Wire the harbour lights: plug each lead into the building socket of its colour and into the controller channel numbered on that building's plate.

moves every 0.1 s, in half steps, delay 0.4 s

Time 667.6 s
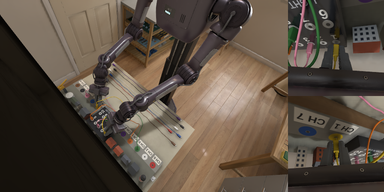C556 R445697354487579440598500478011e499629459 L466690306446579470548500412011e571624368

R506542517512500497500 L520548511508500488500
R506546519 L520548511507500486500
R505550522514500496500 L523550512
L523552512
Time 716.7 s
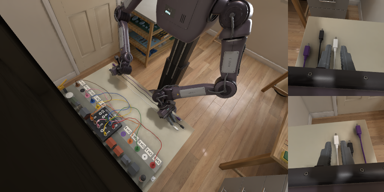C556 R456703440444562555570500572019e477617484 L570703330557562445430500428019e611618346

R482522519 L521522484500498500500
R488522512 L514520487
R494518507500500500500 L508520494
R497512503 L504514498
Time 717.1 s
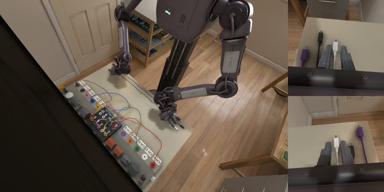C556 R453706443443562554569500572019e477617484 L573705327557561445430500428019e613618346

R501506502
hold
hold
R501504502500500500481 L500504500500502500481
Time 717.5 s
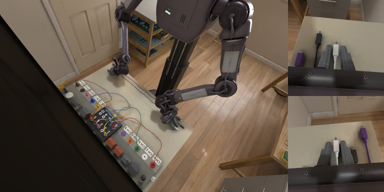C556 R450710445443562555569500572019e478617484 L576710325557561446431500428019e613619348

hold
hold
L501504502501500502500
hold
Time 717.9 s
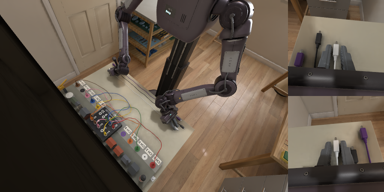C556 R450710445443561555569500572019e478618483 L576710324557561445431500428018e613619348

hold
hold
hold
R500500500 L503498501
R502490499 L501490502
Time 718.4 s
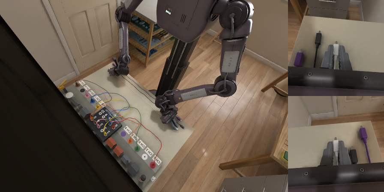C556 R450710445443561555569500572011e478618483 L576710324557561445431500428011e612619348

R508466494497500497500 L501466502502500504500
R515442489493500494500 L501440502501502506500
R527422477486498489500e487474539 L501420502500504515500e541454460
R534408463478496486500e491472544 L498408501500506524500
R538402443467496484500 L491402495500506533500
R537402426458498484500 L482402489497506541500
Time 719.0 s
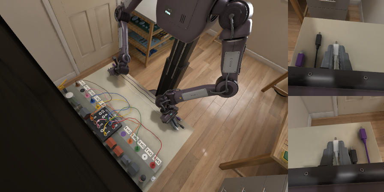C556 R451707444444562554569500572011e477617485 L575707324556562445431500428011e615618347

R531412407452500491500 L472412477495506546500
R523424391448502497500 L462424469494506549500
R515446377446504502500 L454446461492504550500
R507470374447508509500 L448470458490500551500
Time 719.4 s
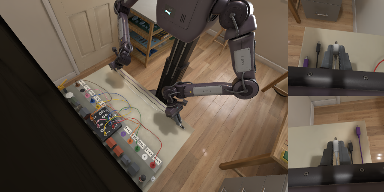C556 R458688436450577540568506573011e476611496 L574687324542571444429487431011e627605337

R505486370447512513500 L444486455490498551500
R504496369447514515500 L445494452489496549500e529532555
R505500370449516514500 L448500453491492548500e521534552
R505500370451520513500 L450500452494488551500
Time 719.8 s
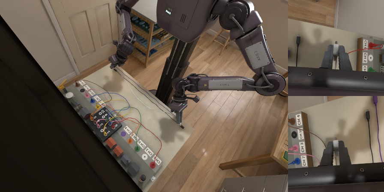C556 R463671412453588509569530565011e477612495 L566671318511579439436459435011e638593335

R505500370453524512500 L448500453501486550500
R505498370454526510500 L447502456506486548500
R506498372453526504500e539516386 L447502456512484545500
R506498372454528496500 L445500457519484542500
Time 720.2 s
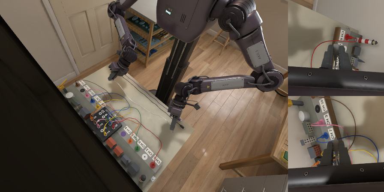C556 R464670383443580481570559540011e466610476 L554669307485573434459434437011e644598344

R504498378457528487500 L446500458528486538500
R499498382461526476500 L448500458535486535500
R492504394465522467500 L451504459539488528500
R484512406470516459500 L454512461544492524500
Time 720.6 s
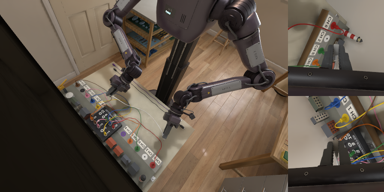C556 R464670353433566467570572502011e467610448 L542669296467567433493428431011e643604351

R479522430474510452500 L459526468545496521500
R480530452476506452500 L468538477545498517500
R484536474479502454500 L479546488542500514500
R489538490482500460500 L489550496537502514500
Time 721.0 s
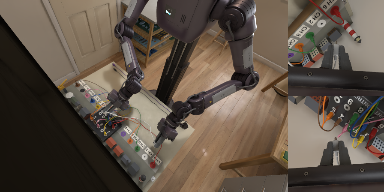C556 R464669326436566461577555467011e485616433 L531670285456572446518448416011e634614355

R494536501486500469500 L496550502528502509500
R501534506491498480500 L501544502518502505500
R501524506495498489500 L502534504510502502500
R500516504 L502524504
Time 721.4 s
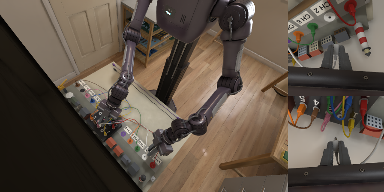C556 R460675312459577451587519455011e496618428 L523678279446579471526482405011e618620351

L502512504500500500500
R500502504500500500500
hold
hold
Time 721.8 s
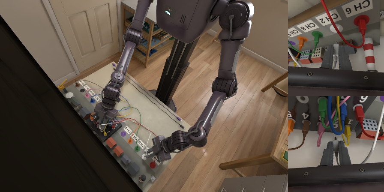C556 R460682312472579445589500455011e498619428 L523689278441579484525499403011e611619348

hold
hold
L499498503
R498496505
